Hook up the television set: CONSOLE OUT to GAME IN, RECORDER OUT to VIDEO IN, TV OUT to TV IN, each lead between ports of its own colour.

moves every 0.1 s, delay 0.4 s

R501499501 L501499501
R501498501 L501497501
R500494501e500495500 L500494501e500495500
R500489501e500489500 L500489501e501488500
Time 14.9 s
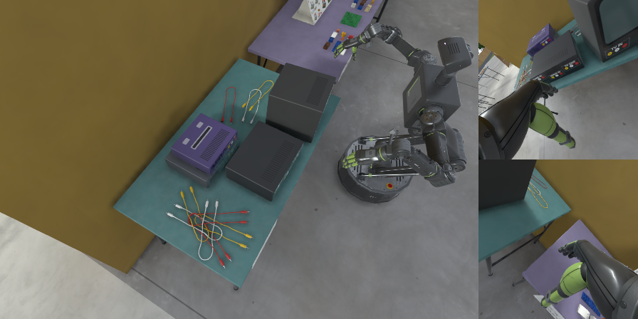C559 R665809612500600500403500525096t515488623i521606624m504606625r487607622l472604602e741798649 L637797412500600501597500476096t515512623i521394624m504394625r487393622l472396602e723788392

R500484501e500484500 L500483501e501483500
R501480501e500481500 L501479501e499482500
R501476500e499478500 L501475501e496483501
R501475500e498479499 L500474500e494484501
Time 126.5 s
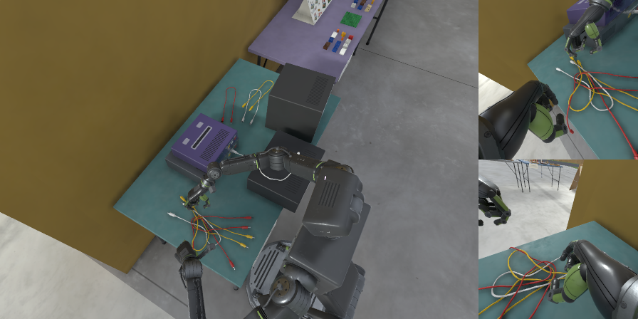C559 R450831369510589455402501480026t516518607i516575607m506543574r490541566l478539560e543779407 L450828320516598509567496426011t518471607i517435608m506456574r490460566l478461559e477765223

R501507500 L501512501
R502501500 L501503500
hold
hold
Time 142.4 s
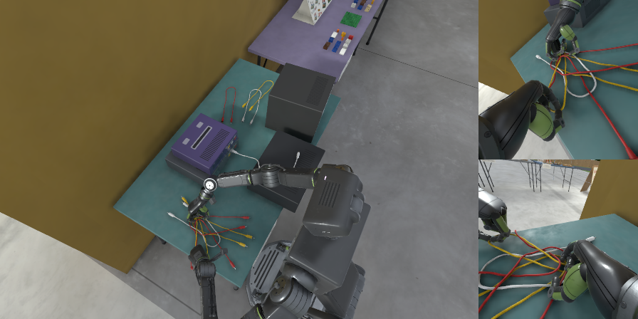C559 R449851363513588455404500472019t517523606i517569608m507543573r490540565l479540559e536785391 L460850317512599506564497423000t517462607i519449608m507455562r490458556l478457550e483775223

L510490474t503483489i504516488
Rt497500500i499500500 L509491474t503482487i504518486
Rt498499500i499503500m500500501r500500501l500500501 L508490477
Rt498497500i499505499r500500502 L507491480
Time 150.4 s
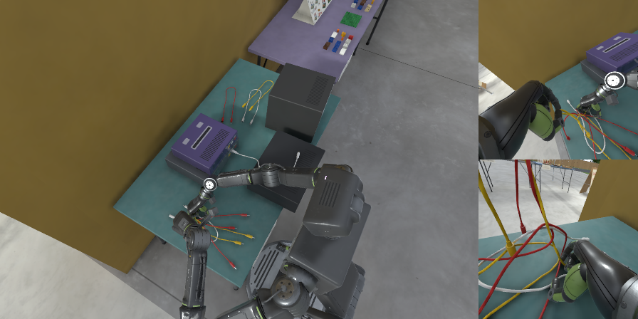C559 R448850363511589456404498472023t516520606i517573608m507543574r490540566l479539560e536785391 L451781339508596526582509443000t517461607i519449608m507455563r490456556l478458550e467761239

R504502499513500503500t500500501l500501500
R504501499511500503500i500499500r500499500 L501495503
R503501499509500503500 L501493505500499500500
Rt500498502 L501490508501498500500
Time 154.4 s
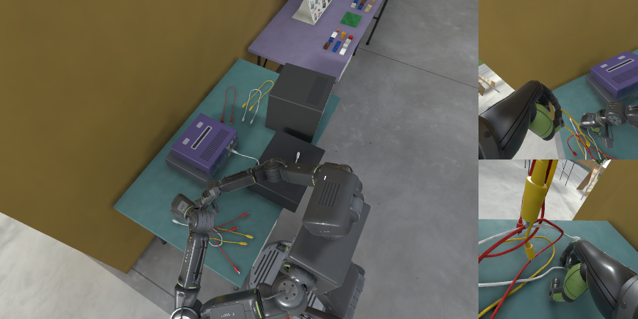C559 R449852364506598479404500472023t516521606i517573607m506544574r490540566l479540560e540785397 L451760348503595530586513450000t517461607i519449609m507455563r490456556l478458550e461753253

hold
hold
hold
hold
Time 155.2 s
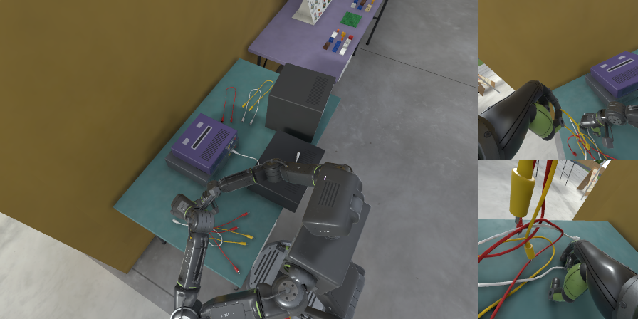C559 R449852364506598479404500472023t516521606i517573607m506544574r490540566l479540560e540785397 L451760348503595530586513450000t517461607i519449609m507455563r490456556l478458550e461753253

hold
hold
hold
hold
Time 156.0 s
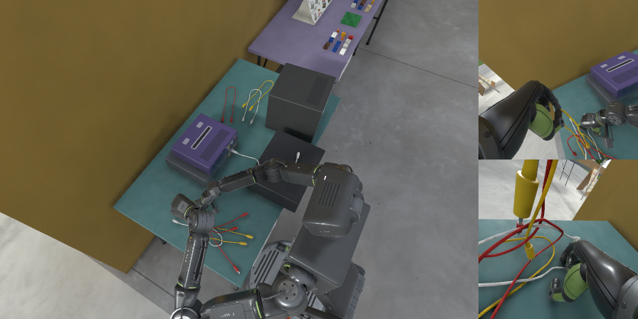C559 R449852364506598479404500472023t516521606i517573607m506544574r490540566l479540560e540785397 L451760348503595530586513450000t517461607i519449609m507455563r490456556l478458550e461753253

hold
hold
hold
hold
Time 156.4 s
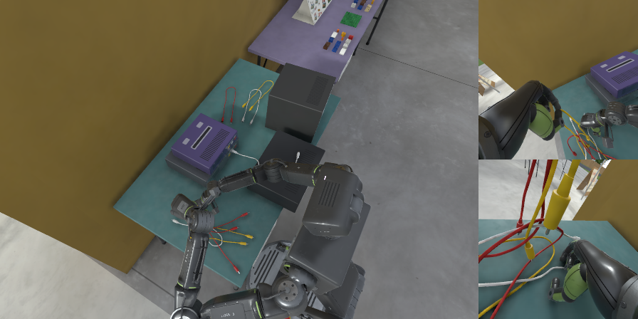C559 R449852364506598479404500472023t516521606i517573607m506544574r490540566l479540560e540785397 L451760348503595530586513450000t517461607i519449609m507455563r490456556l478458550e461753253

hold
hold
hold
hold
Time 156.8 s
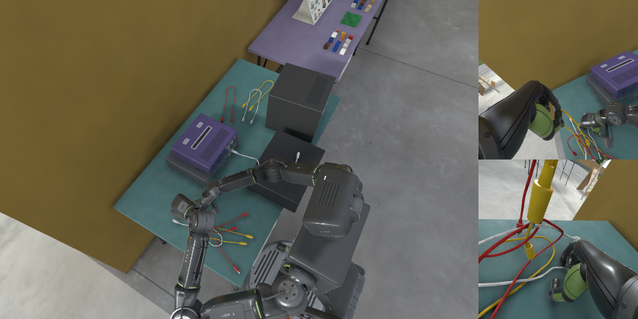C559 R449852364506598479404500472023t516521606i517573607m506544574r490540566l479540560e540785397 L451760348503595530586513450000t517461607i519449609m507455563r490456556l478458550e461753253

hold
hold
hold
hold
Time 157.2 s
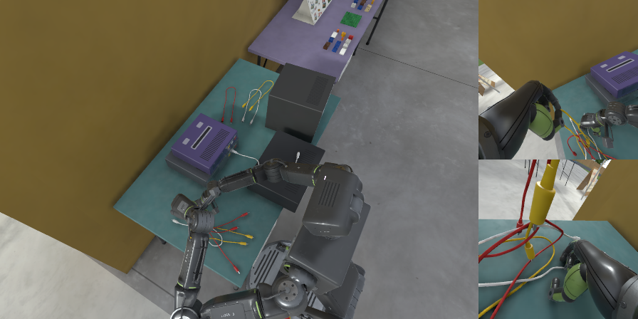C559 R449852364506598479404500472023t516521606i517573607m506544574r490540566l479540560e540785397 L451760348503595530586513450000t517461607i519449609m507455563r490456556l478458550e461753253

hold
hold
hold
hold
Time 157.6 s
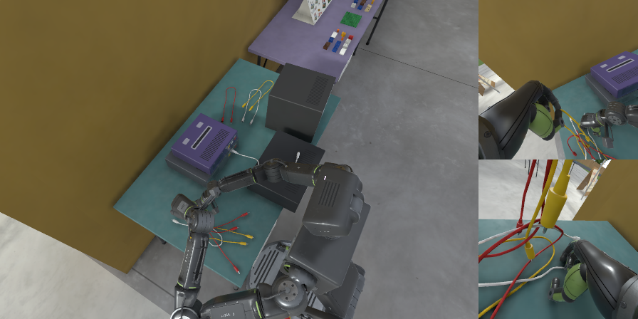C559 R449852364506598479404500472023t516521606i517573607m506544574r490540566l479540560e540785397 L451760348503595530586513450000t517461607i519449609m507455563r490456556l478458550e461753253

hold
hold
hold
hold
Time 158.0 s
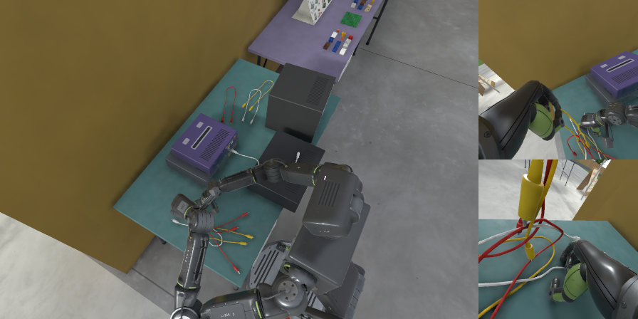C559 R449852364506598479404500472023t516521606i517573607m506544574r490540566l479540560e540785397 L451760348503595530586513450000t517461607i519449609m507455563r490456556l478458550e461753253

hold
hold
hold
hold
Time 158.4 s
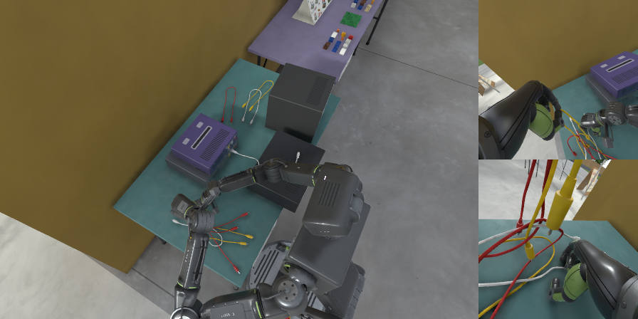C559 R449852364506598479404500472023t516521606i517573607m506544574r490540566l479540560e540785397 L451760348503595530586513450000t517461607i519449609m507455563r490456556l478458550e461753253

hold
hold
hold
hold
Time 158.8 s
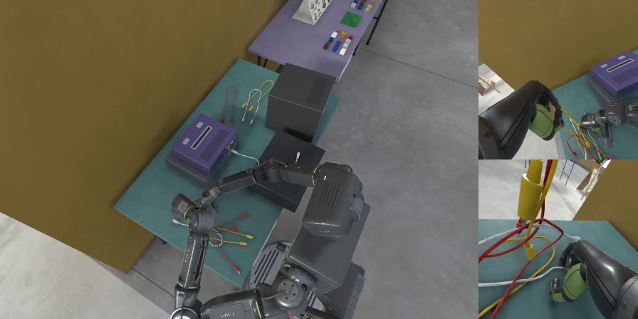C559 R449852364506598479404500472023t516521606i517573607m506544574r490540566l479540560e540785397 L451760348503595530586513450000t517461607i519449609m507455563r490456556l478458550e461753253

hold
hold
hold
hold
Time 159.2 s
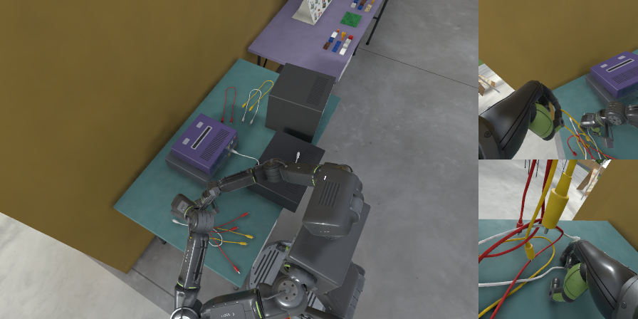C559 R449852364506598479404500472023t516521606i517573607m506544574r490540566l479540560e540785397 L451760348503595530586513450000t517461607i519449609m507455563r490456556l478458550e461753253

hold
hold
hold
hold
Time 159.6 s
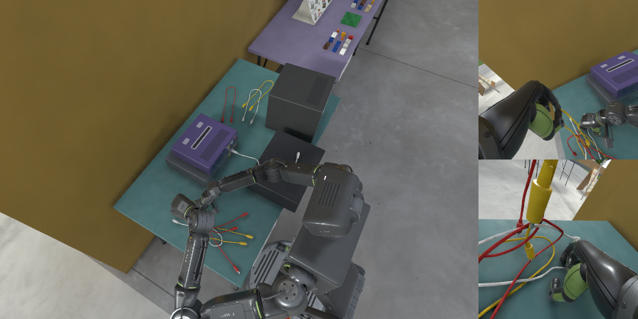C559 R449852364506598479404500472023t516521606i517573607m506544574r490540566l479540560e540785397 L451760348503595530586513450000t517461607i519449609m507455563r490456556l478458550e461753253

hold
hold
L503492500501500501500
L503485498502500501500
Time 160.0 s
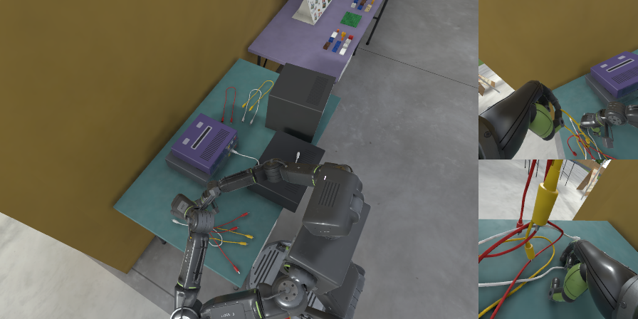C559 R449852364506598479404500472023t516521606i517573607m506544574r490540566l479540560e540785397 L451760348503595530586513450000t517461607i519449609m507455563r490456556l478458550e461753253

L504479497503500502500
L505476496504500503500
L506472496504500503500
L506470496504500503500
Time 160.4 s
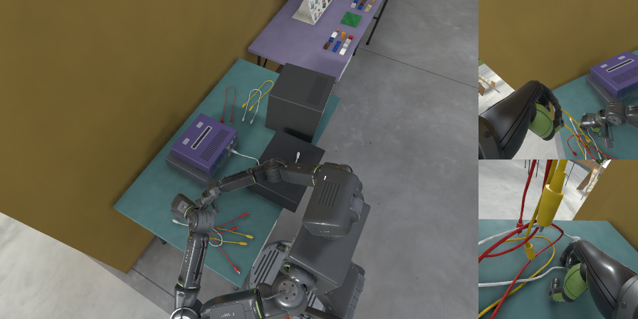C559 R449852364506598479404500472023t516521606i517573607m506544574r490540566l479540560e540785397 L451759348502595531586514450000t517461607i519449609m507455563r490456556l478458550e461753253

L507470496505500503500
L508471495505499503500
L508473495504499503500
L508475495504500503500
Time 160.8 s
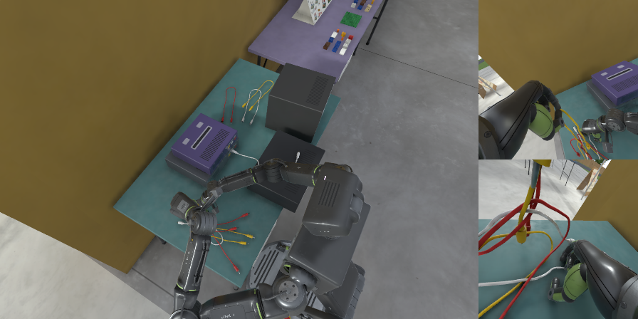C559 R449852364506598479404500472023t516521606i517573607m506544574r490540566l479540560e540785397 L453748346499593537585521451000t517461607i519449609m507455563r490456556l478458550e460748253

L508479496504500502500
L506484497503500501500
L504490499
hold
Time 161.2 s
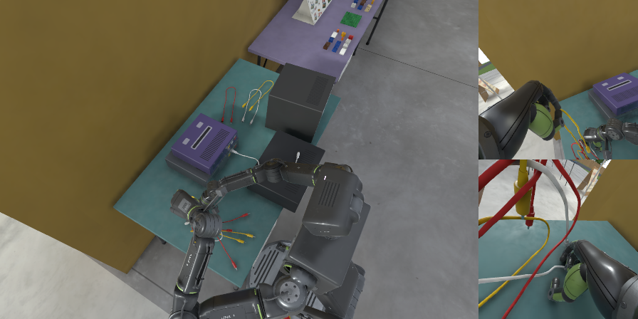C559 R449852364506598479404500472023t516521606i517573607m506544574r490540566l479540560e540785397 L455737345494590543584527454000t517461607i519449609m507455563r490456556l478458550e460745253

hold
hold
hold
hold
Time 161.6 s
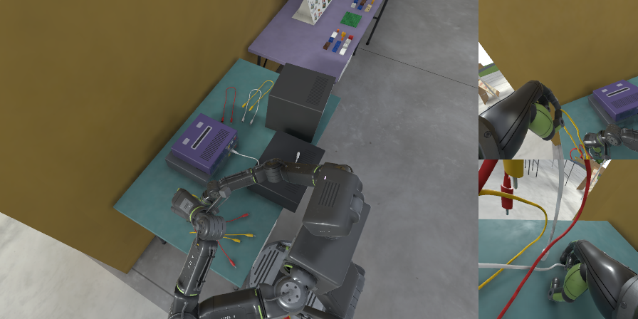C559 R449852364506598479404500472023t516521606i517573607m506544574r490540566l479540560e540785397 L457730343493588547584531455000t517461607i519449609m507455563r490456556l478458550e460742253

hold
hold
hold
hold
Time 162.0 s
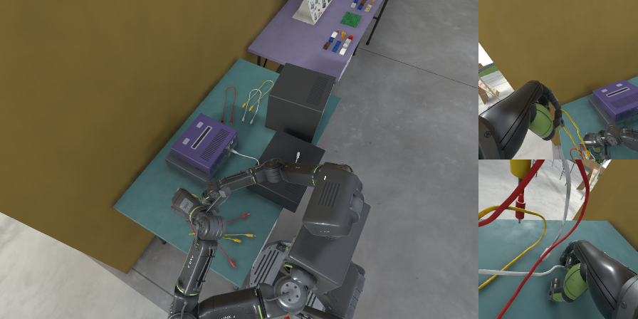C559 R449852364506597479404500472023t516521606i517573607m506544574r490540566l479540560e540785397 L456730343493588547584531455000t517461607i519449609m507455563r490456556l478458550e460742253

hold
hold
hold
hold
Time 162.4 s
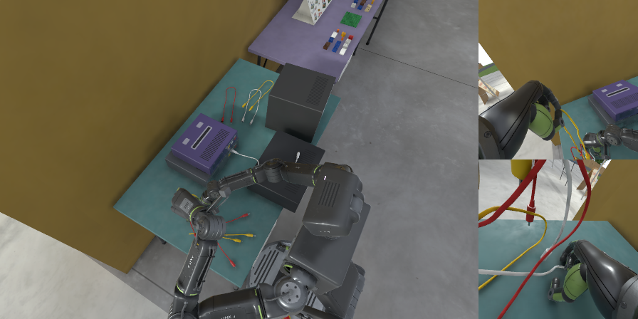C559 R449852364506598479404500472023t516521606i517573607m506544574r490540566l479540560e540785397 L456730343493588547584531455000t517461607i519449609m507455563r490456556l478458550e460742253

hold
hold
hold
hold
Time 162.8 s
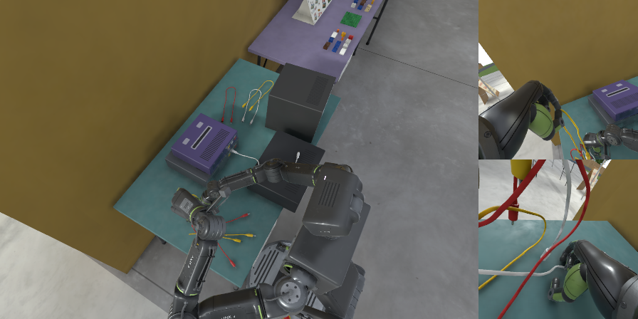C559 R449852364506598479404500472023t516521606i517573607m506544574r490540566l479540560e540785397 L456730343493588547584531455000t517461607i519449609m507455563r490456556l478458550e460742253

hold
hold
hold
hold
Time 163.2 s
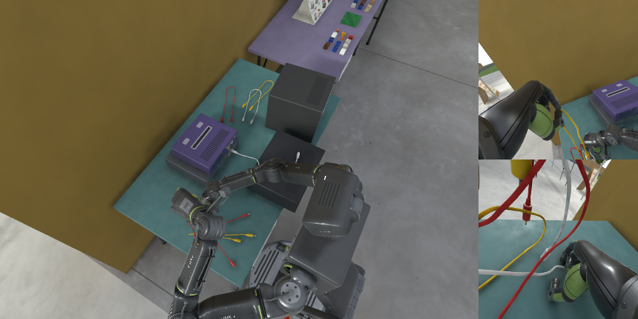C559 R449852364506598479404500472023t516521606i517573607m506544574r490540566l479540560e540785397 L456730343493588547584531455000t517461607i519449609m507455563r490456556l478458550e460742253

hold
hold
hold
hold
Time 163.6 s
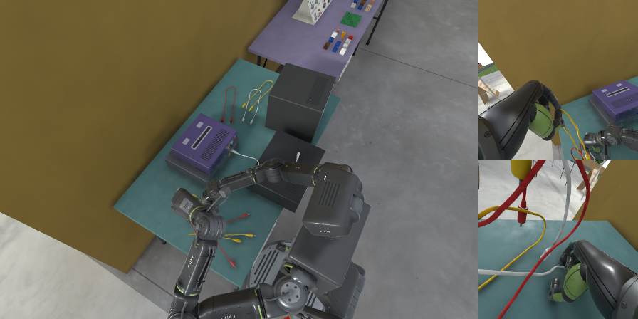C559 R449852364506598479404500472023t516521606i517573607m506544574r490540566l479540560e540785397 L456730343493588547584531455000t517461607i519449609m507455563r490456556l478458550e460742253

hold
hold
R504490509498503499500
R507480517495506498500
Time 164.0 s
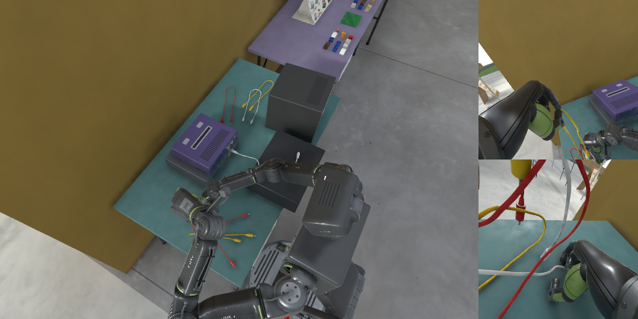C559 R449852364506598479404500472023t516521606i517573607m506544574r490540566l479540560e540785397 L456730343493588547584531455000t517461607i519449609m507455563r490456556l478458550e460742253

R509470522492509498500
R512463522489511498500
R513458518487512498500e520490529
R513457512487512498500t500495501i499506501e519490526
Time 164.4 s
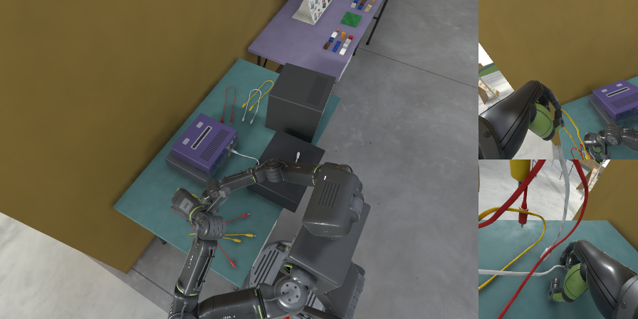C559 R449850365506597477403500474023t516521606i517573607m506544574r490540566l479540560e541784399 L456730343493588547584530455000t517461607i519449609m507455563r490456556l478458550e460742253

R511458506487511499500t499493503i499507503e517492521
R510458502486511499500 Le500499499
R510460498486510500500
R509461496486510501500
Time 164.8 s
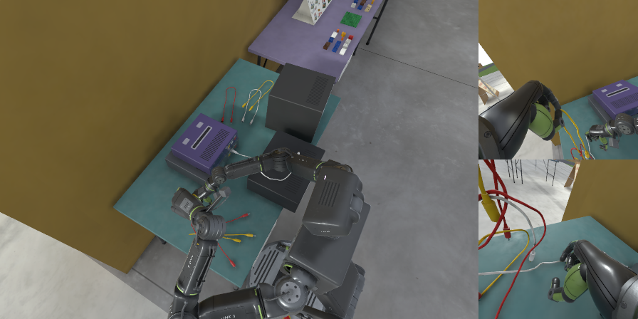C559 R453835374503592462401499490023t516521606i517573607m506544574r490540566l479540560e549781411 L457730344493588547584530455000t517461607i519449609m507455563r490456556l478458550e460742252

R508463494485509501500
R507463493485509501500t500499500
R507464492485509502500 L501499500
R506464491486509503500
